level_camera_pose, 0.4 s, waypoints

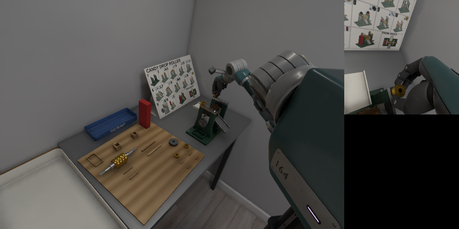R 295 501 885, 0 100 0, -8 1 100, 17, tips 16 31 124, 24 63 125, 6 63 125, -9 40 62, -21 39 56. Base. Camera 703, 6 60 80, 99 -11 0
R574625471500600500492501600017t500500500i500500500m500500500r500500500l500500500 B500500500

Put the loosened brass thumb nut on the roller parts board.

R574625471500600500418500557003t500512497i499494498m500494498r500500496l500500497
